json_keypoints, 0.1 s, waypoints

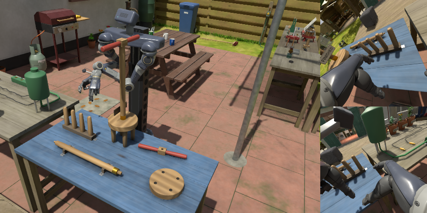R 376 -173 906, 56 57 -60, 71 -71 0, 96, tips 15 -11 123, 24 103 125, 6 105 125, -10 40 66, -21 39 60. L 426 -71 908, 3 -2 -100, -89 -45 -1, 96, tips 15 11 123, 24 -103 125, 6 -105 125, -10 -40 66, -21 -39 60. Base. Camera 1668 1118 1827, -77 -38 -51, -47 88 7
{"right": {"points": [308.2, -240.7, 978.4, 334.9, -131.9, 906.2, 417.0, -213.8, 906.3], "thumb": [15.1, -11.3, 123.3], "index": [23.6, 103.2, 124.9], "middle": [6.1, 105.2, 125.3], "ring": [-10.2, 40.1, 66.4], "little": [-21.5, 39.3, 59.6]}, "left": {"points": [423.1, -68.3, 1028.2, 374.3, -97.0, 907.5, 478.0, -45.2, 908.9], "thumb": [15.1, 11.3, 123.3], "index": [23.9, -103.2, 124.9], "middle": [5.9, -105.0, 125.3], "ring": [-10.2, -40.3, 66.5], "little": [-21.4, -39.3, 59.6]}, "base": [0.0, 0.0, 0.000]}

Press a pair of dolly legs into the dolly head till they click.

{"right": {"points": [362.3, -237.2, 974.5, 397.4, -136.9, 902.2, 462.7, -202.0, 902.3], "thumb": [15.1, 6.0, 124.2], "index": [23.6, 91.5, 125.6], "middle": [6.0, 88.6, 125.3], "ring": [-10.2, 40.1, 66.2], "little": [-20.9, 38.8, 60.6]}, "left": {"points": [439.7, -11.3, 1017.2, 428.9, -50.6, 895.6, 503.6, 0.1, 906.6], "thumb": [15.1, -6.0, 124.2], "index": [23.8, -87.4, 125.6], "middle": [5.9, -88.4, 125.3], "ring": [-10.2, -40.3, 66.3], "little": [-20.9, -38.8, 60.6]}, "base": [-0.1, -0.5, 0.000]}
